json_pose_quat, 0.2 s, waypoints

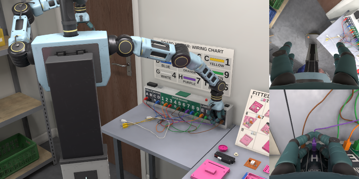R 136 -717 55, 0 1 -100, 72 69 0, 0, tips 18 -5 130, 19 5 131, -19 11 130, -19 -10 130. L 407 -28 531, 0 0 -100, 0 -100 0, 112, tips 19 66 131, 19 -66 131, -19 -66 131, -19 66 131. Base. Camera -1314 -152 936, 91 -8 -40, -11 -99 -5
{"right": {"position": [0.136, -0.717, 0.055], "rotation": [0.004, -0.394, -0.919, -0.003], "gripper": 0.000, "thumb": [0.018, -0.005, 0.130], "index": [0.019, 0.005, 0.131], "middle": [-0.019, 0.011, 0.130], "ring": [-0.019, -0.010, 0.130]}, "left": {"position": [0.407, -0.028, 0.531], "rotation": [0.000, 1.000, 0.000, 0.000], "gripper": 0.112, "thumb": [0.019, 0.066, 0.131], "index": [0.019, -0.066, 0.131], "middle": [-0.019, -0.066, 0.131], "ring": [-0.019, 0.066, 0.131]}, "base": [0.000, 0.000, 0.000]}

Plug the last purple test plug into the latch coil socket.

{"right": {"position": [0.142, -0.723, 0.056], "rotation": [-0.001, -0.395, -0.918, -0.001], "thumb": [0.018, 0.023, 0.111], "index": [0.019, -0.034, 0.097], "middle": [-0.019, -0.028, 0.101], "ring": [-0.019, 0.028, 0.101]}, "left": {"position": [0.409, -0.030, 0.531], "rotation": [-0.001, 1.000, 0.000, -0.001]}}
